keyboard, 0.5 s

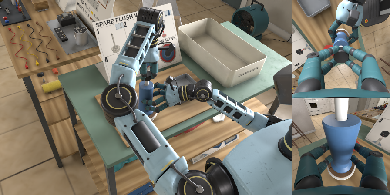R 28 760 744, -92 36 13, 14 -1 99, 47, tips 19 -31 130, 19 33 131, -19 31 131, -19 -30 131. L 23 633 746, 0 100 0, 11 0 -99, 8, tips 19 12 127, 19 -12 127, -19 -16 129, -19 16 128. Base. Camera 1676, 2 71 70, 100 -3 0

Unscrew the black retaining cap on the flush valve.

R> x15 L> s1 q51 x8 thumb 0 1 0 index 0 -2 1 middle 0 -2 2 ring 0 2 1
